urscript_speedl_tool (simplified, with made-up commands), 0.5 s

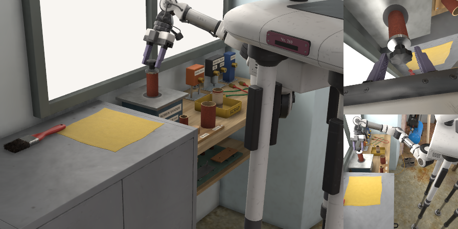R -75 564 1922, -30 89 -35, 74 -1 -67, 56. Base. Camera 815, 0 37 93, 100 0 0

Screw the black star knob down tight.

speedl(in_tool([0.003, 0.002, -0.004, 0.01, 0.66, 0.00]), a=5)
rq_move(124)
set_base([0.000, 0.000, 0.000])
